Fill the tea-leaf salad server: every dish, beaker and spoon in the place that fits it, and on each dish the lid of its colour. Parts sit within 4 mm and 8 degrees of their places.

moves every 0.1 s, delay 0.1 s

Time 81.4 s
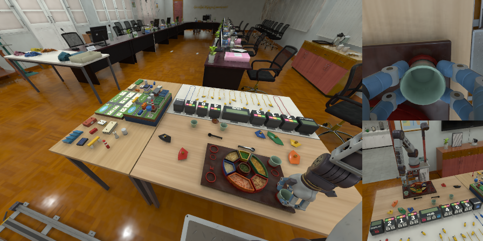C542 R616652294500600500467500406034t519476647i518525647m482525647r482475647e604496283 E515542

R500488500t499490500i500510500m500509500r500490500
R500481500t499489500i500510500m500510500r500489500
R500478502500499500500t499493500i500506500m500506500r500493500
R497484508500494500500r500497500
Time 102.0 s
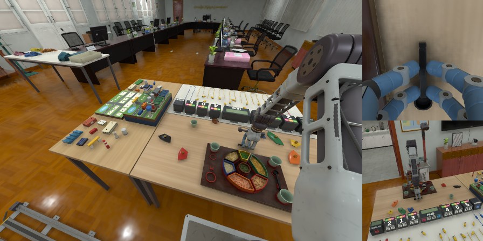C542 R604658368500600500526500596007t519490647i518512647m482512647r482488647e584518319 E515542

R467465484500476500500t499503498i500494497m500490497r500510497
R455463477500467500500t499506497i500488495m500485495r500515495
R447468473500461501500t500509496i500487494m500484493r500516493
R444479472499459501500
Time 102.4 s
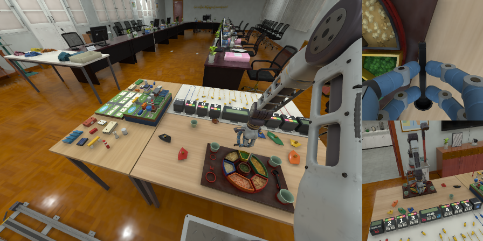C542 R586644359500600501480499598005t518490646i518511646m482510647r482490647e571502310 E515542

R444490472499459500500i500489495
R444498472499459500500
R444499471500459501500
R447500473500460501500
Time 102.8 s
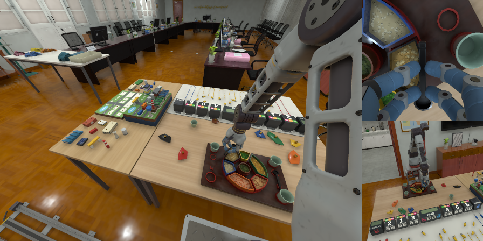C542 R565641349501600500433500574004t519490646i518511646m482510647r482490647e560495307 E515542

R452500475499464501500
R463505481499472501500
R475510487500481500500
R487520494500491500500
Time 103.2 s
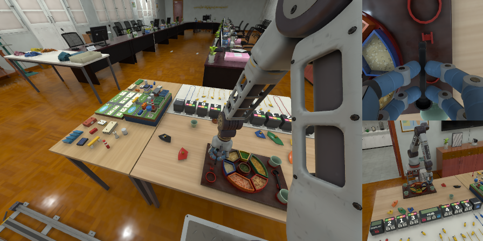C542 R546643339500600500406500534004t519490646i518511646m482510647r482490647e548492304 E515542

R495525498500497501500
R500522500
R501514500
R500507501
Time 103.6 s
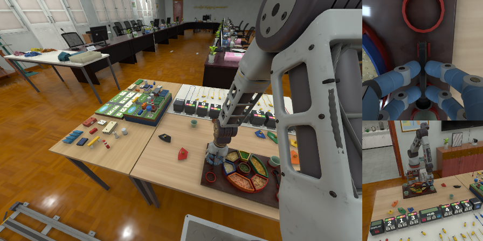C542 R544652338500600500404500529004t519490646i518511646m482510647r482490647e545499311 E515542

hold
R500500500
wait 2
R499500500
R498500501500499500500
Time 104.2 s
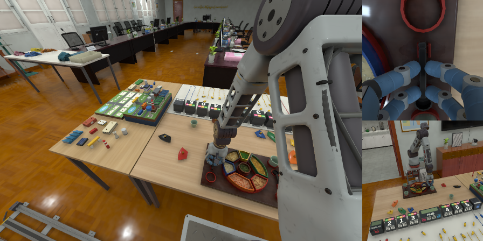C542 R544653338500600500404500529004t519490646i518511646m482510647r482490647e545500312 E515542

R499501501
R500502501
R500504500
R500506500
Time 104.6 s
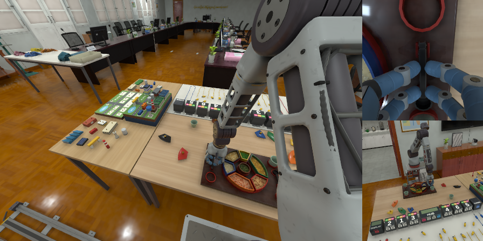C542 R543654339500600500404500528004t519490646i518511646m482510647r482490647e545501313 E515542

R500506500
R500505500
hold
hold
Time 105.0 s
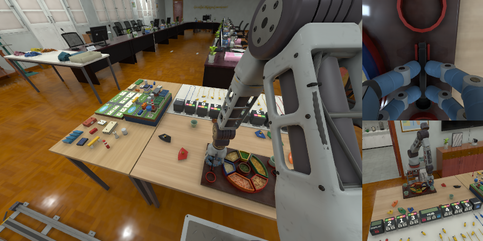C542 R543656339500600500404500528004t519490646i518511646m482510647r482490647e545502314 E515542

R500501500t500506497i500492496m500489495r500511495
Rt500502499i500497499m500496499r500504499
R500501500t500499500i500501500m500501500r500499500
hold
Rt500499500i500501500m500501500r500499500
Rt500499500m500501500r500499500
R500495500t500497500i500503500m500503500r500497500
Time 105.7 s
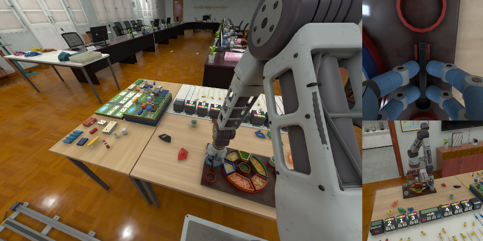C542 R543656339500600500404500528008t519489646i518513646m482511647r482489647e545502314 E515542

R500487500t500494500i500506500m500509500r500491500
R499476504500501500500t500491500i500510500m500511499r500489499
R497469510500503500500t500489500i500512500m500512499r500488499
R494474523500508500500t500488500i500513500m500511500r500489500
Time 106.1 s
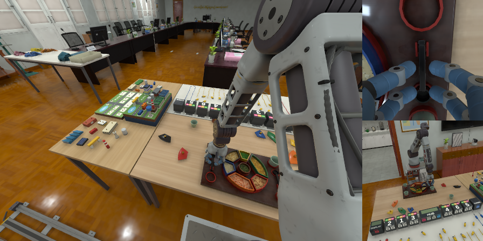C542 R543650339500600500404500529019t519483647i518518646m482518647r482482647e545498310 E515542

R491485537499514500500t500488500i500513500m500511500r500489500
R488495551499519500500t500489500i500512500m500511500r500489500
R485498559500522499500i500508500m500508500r500492500
R484501563500523499500i500503500
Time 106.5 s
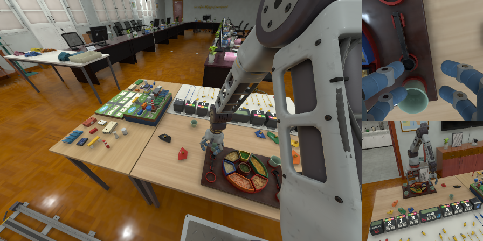C542 R540642354500600500411500547048t519468647i518532646m482531646r482469646e543497309 E515542

R484501563501524500500
R485501563501524500500
R484500563501523500500
R484501563501523500500
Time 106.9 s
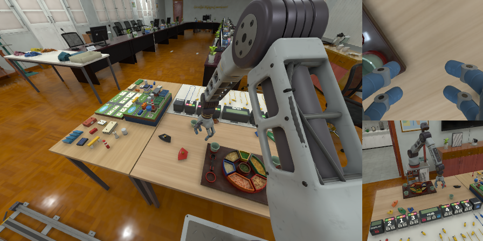C542 R533642381500600499433501574055t519465647i518536646m482535646r482465646e539509320 E515542

R484502562501523500500
R485507559501522500500
R487513552501519500500
R491515538501514500500
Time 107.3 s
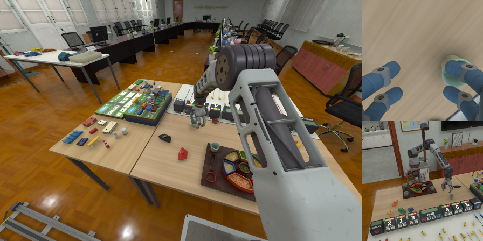C542 R526644408500600499462501592055t519465647i518536646m482535646r482465646e536529331 E515542

R494513524502509500500
R497507511
R499502504
hold
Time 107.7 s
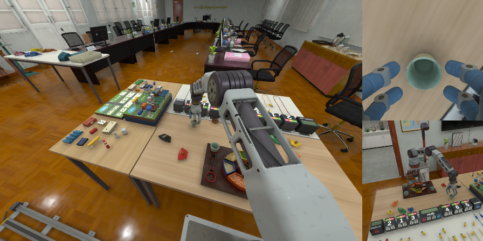C542 R524649419500600500476500597055t519465647i518536646m482535646r482465646e535544336 E515542

hold
R501506500
R501511501
R501514501
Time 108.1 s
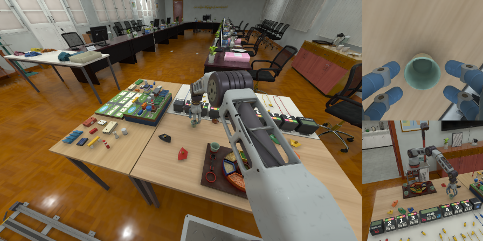C542 R524650419500600500476500597055t519465647i518536646m482535646r482465646e535544336 E515542

R500513500
R500510500
R500506500
R500503500
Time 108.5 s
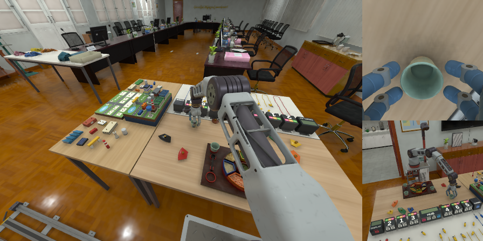C542 R524655420500600500476500597055t519465647i518536646m482535646r482465646e535548337 E515542

hold
hold
R500501500t500502500i500499500m500498500r500501500
R500501499t500505500i500495500m500495500r500505500
R500501499t500508500i500492500m500492500r500508500
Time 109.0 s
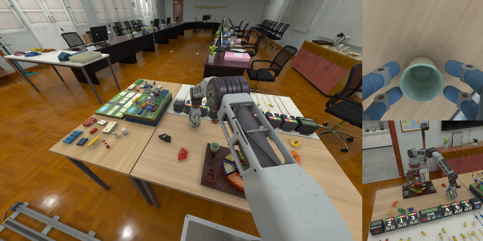C542 R524656420500600500476500597054t519466647i518535646m482535646r482465646e535548337 E515542

Rt500510500i500489500m500489500r500511500
Ri500492500m500493500r500507500
Rt500504499i500495499m500494499r500506499
Rt500507498i500491498m500491498r500509498
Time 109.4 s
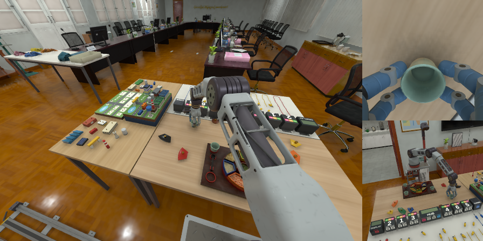C542 R524656419500600500476500597037t519474647i518527647m482526647r482474647e535548337 E515542

R500499499t500509497i500487496m500487496r500512496
R500494493r500511497
R502487484t500507498i500490497m500492497r500507498
R504477470t499505499i500492498m500495499r500504499
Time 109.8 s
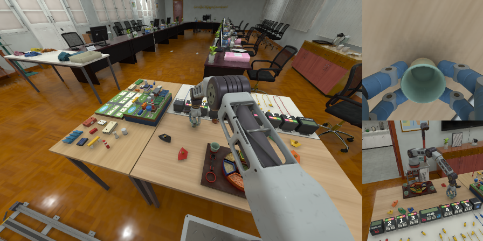C542 R524655418500600500476500597035t519475646i518526646m482524646r482476646e535546336 E515542

R506471457
R507475446t499506498m500494499r500505499
R508486441499500500500t500507498i500490498m500492498r500507498
R508494438t500508497i500489497m500491497r500509497
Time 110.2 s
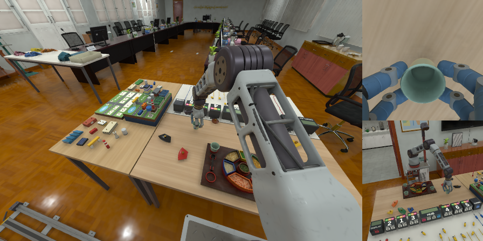C542 R526645401500600501476499597036t518474647i518526646m482524646r482476646e536523328 E515542

R508498438t500509497i500488497m500490497
R509500437t500507498i500490497m500493498r500507498
R509500437t500508498i500489497m500492498r500508498
R508500438t500507498i500490497m500493498r500506498
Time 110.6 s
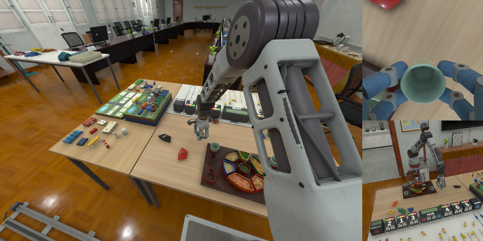C542 R530644374500600501476499597035t519475646i518526646m482524646r482477645e537507317 E515542

R508500438t499508498i500489497m500492498r500508498
R509500438t499507498i500490497m500493498r500506498
R509499439t499505499i500492498m500495499r500504499
R508499440t500506499r500505499
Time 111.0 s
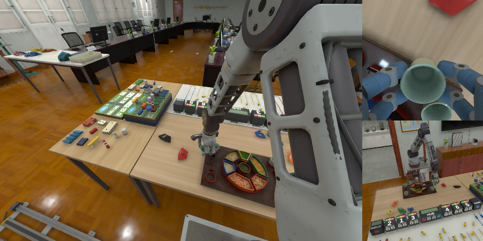C542 R534644344500600501476499597035t519475646i518526646m482524646r482476645e539494305 E515542

R507500442r500504499
R506502452r500505499
R505504465
R503507480
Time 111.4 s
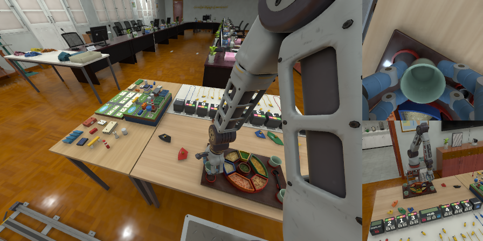C542 R536644323500600501476499597036t519474647i518526646m482524646r482476646e539490301 E515542

R501509491
R500506498
R500502499
hold
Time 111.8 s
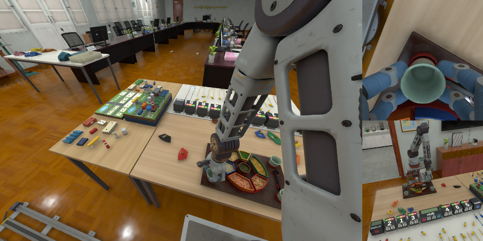C542 R537647318500600500476500597036t519474647i518526646m482524646r482476646e539492302 E515542

hold
R500501501
R500502501
R501504501
R500506500
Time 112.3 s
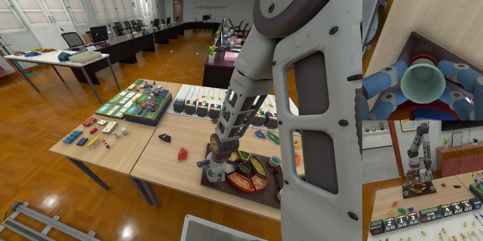C542 R537648318500600500476500597036t519474647i518526646m482524646r482476646e539493304 E515542

R500507500
R500506500
R500504500
hold
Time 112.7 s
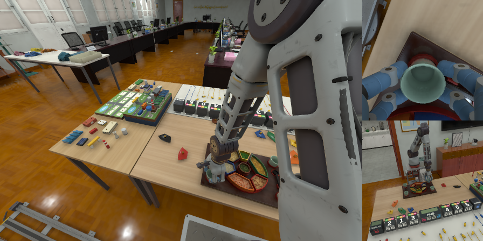C542 R537651318500600500476500597036t519474647i518526646m482524646r482476646e539494306 E515542

hold
R500501500t500505498i500494498m500496499r500503499
Rt500502500i500498500m500499500r500501500
Rt500499500i500501500m500501500r500499500
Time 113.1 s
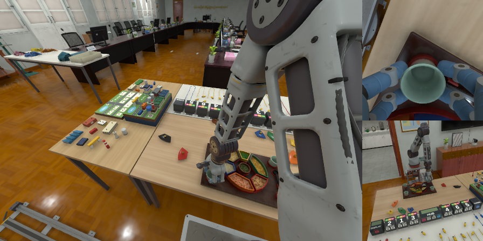C542 R537651318500600500476500597036t519474646i518526646m482524646r482476646e538495306 E515542

R500500500
Rt500499500i500501500m500501500r500499500
R500499500t500499500m500501500r500499500
R500493500t500497500i500503500m500503500r500497500
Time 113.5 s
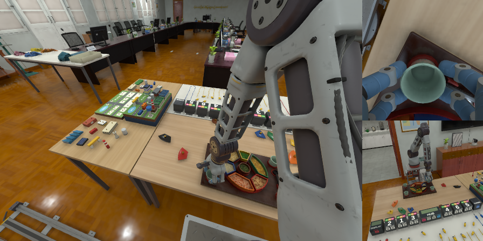C542 R537651318500600500476500597039t519473647i518528646m482526646r482474646e538495306 E515542

R500487500t500492500i500507500m500508500r500493500
R499481501i500508500m500509500r500491500
R496480505500499501500i500505500
R488486513r500496501
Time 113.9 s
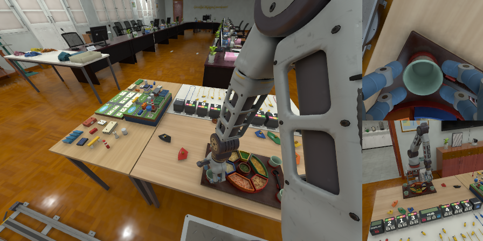C542 R537646318501600500476500597051t519466647i518533646m482532646r482469646e539491301 E515542

R480495524500498500500
R470499536500497500500
R462500544500496500500
R458501548500495500500
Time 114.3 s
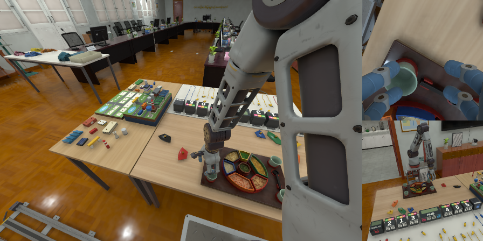C542 R526642331500600500472500596054t519465647i518535646m482535646r482465647e532491301 E515542

R457501549500495500500
R458501549500496500500
R458500549500496500500
R458500549500496501500
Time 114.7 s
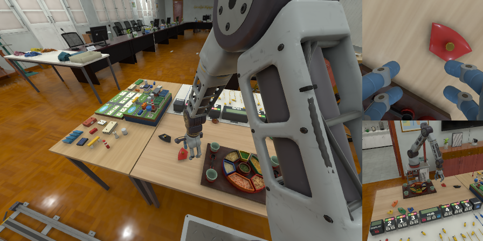C542 R510643349500600500466500594054t519465647i518535646m482535646r482465647e525498306 E515542

R457501549501496501500
R457501550501496500500
R458502549501495500500
R461508546501496501500
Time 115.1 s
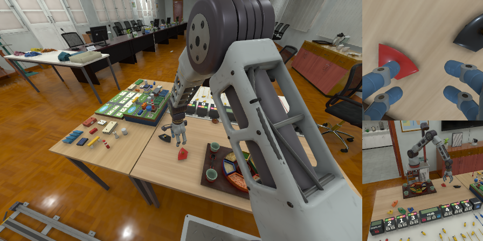C542 R492642371500600500461501592054t519465647i518535646m482535646r482465647e516509313 E515542

R465513541501497501500
R475515530500497500500
R485513518
R493507509
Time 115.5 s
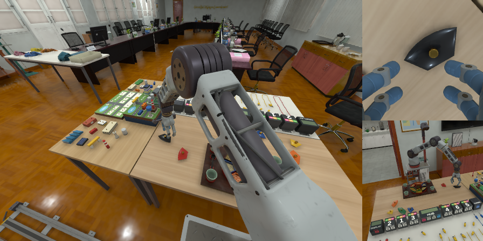C542 R477648388501600499455501589054t519465647i518535646m482535646r482465647e507528322 E515542

hold
R500500500
hold
R500501500t499502500i500499501m500499501r500502500
R499505500t499505500i500495501m500495501r500506500
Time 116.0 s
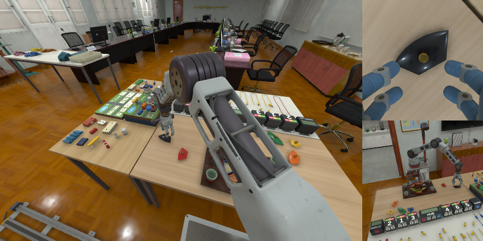C542 R476649390500600500455500589054t519465647i518535646m482535646r482465647e507529322 E515542

R499510500500499500500t500509500i500492500m500492500r500509500
R499513501t500511500i500489500m500489500r500511500
R499514501t500505500i500494500m500495500r500506500
R499514500t500505500i500494500m500495500r500506500
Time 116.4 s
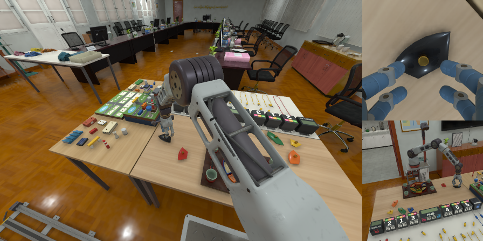C542 R475653390500600500454501589039t518473647i518528647m482529647r482472647e507532323 E515542

R499511500t500502499i500498499r500502499
R500507500t500506498i500493498m500493498r500507498
R500505500t500501500i500498500m500499500r500502500
Ri500499500m500499500r500501500
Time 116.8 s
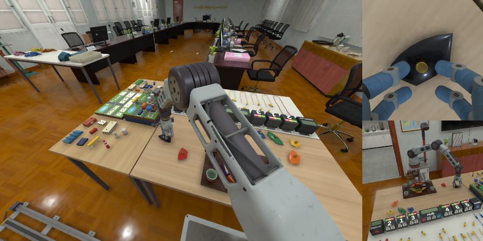C542 R475657390500600500454500589029t518478646i518523646m482523646r482478646e506535324 E515542

Rt500503500i500495499m500495499r500505499
Rt500501500i500499500m500499500r500501500
Rt500499500i500501500r500498500
Rt500500501i500501501m500501501r500499501
Rt500504501i500497501m500497501r500503501
R500501500
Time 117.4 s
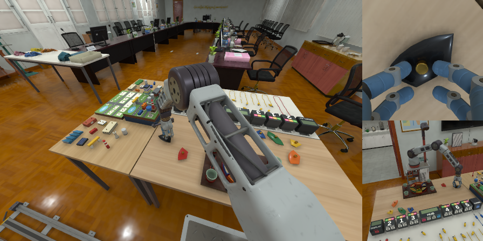C542 R475658390500600500454500589025t518479647i518520646m482521646r482480646e506535325 E515542

Rt500506500i500495500m500495500r500505500
Rt500505500i500495500m500494500r500505500
Ri500495500m500494500r500504500
Rt500504498i500495498m500495498r500505498
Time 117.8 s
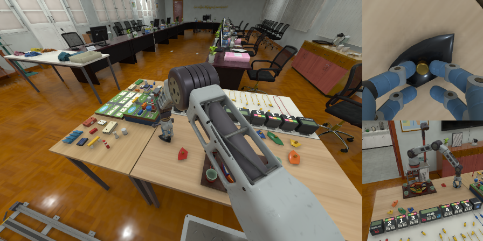C542 R475658390500600500454500589014t518486647i518515647m482515647r482486647e506536325 E515542

Rt500507497i500490496m500492496r500509496
hold
Rt500508497i500490496m500494498r500507498
R501499499
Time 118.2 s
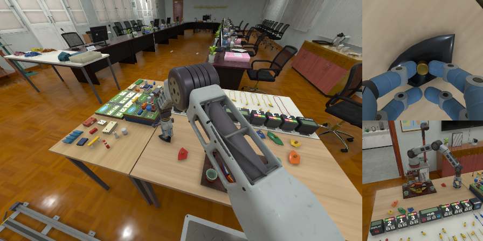C542 R475658390500600500454500589011t518487647i518514646m482508644r482493644e506536325 E515542

R506494497500503500500
R514486493500508500500i500489496
R527474487500516500500
R539465481500524500500
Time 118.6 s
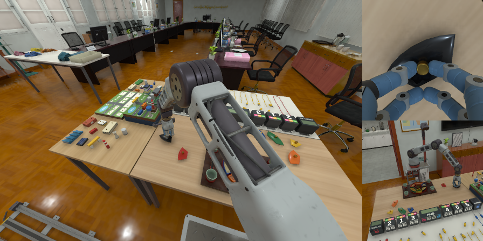C542 R478655388500600500459500591011t518487647i518514646m482507644r482494644e507532324 E515542

R549463476500529500500
R554468473500532500500
R556479472500533500500
R555490472500533500500
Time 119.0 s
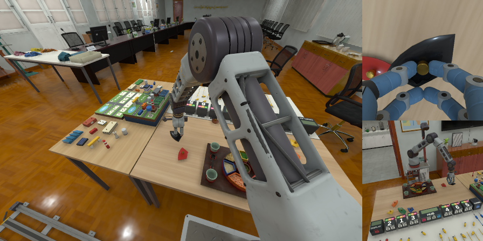C542 R498641379500600500499500600011t518487647i518514646m482507644r482494644e520511316 E515542

R555497472499533499500
R555499472499533499500
R556500472500533500500
R556500472500533500500
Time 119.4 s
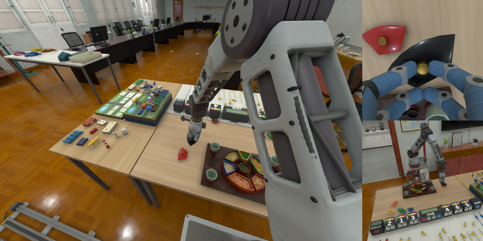C542 R522639366500600500547500588011t518487647i518514646m482507644r482494644e533500311 E515542

R555499472499533499500
R555499473499533499500
R555500472500533499500
R555501473500532500500
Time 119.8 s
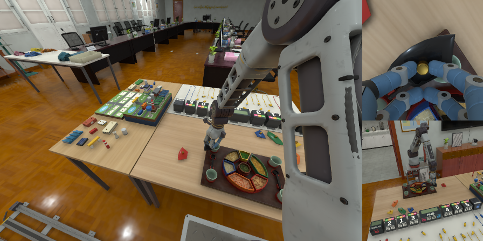C542 R549638353500600500587500549011t518487647i518514646m482507644r482494644e551493305 E515542

R550504474500529500500
R544508478499526499500
R531511484499519499500
R520511490500512499500
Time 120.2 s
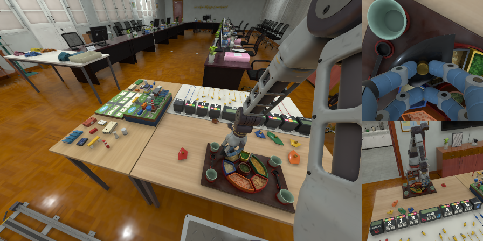C542 R569641342500600500600500509011t518487647i518514646m482507644r482494644e563493304 E515542

R509506496
hold
R500500500500500500500
hold
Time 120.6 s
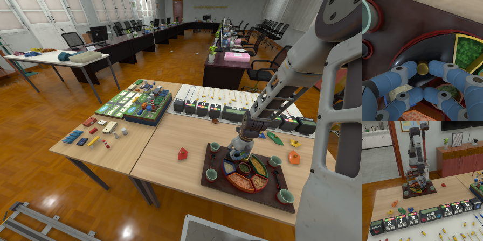C542 R573643340500600500600500502011t518487647i518514646m482507644r482494644e564494304 E515542

hold
R499500500500499500500
R499501499500498500500
hold
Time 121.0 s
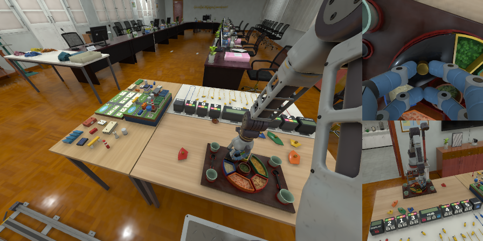C542 R573643340500600500600500502011t518487647i518514646m482507644r482494644e564494304 E515542

R500502499500499500500
R500504500
R500507500
R500506500
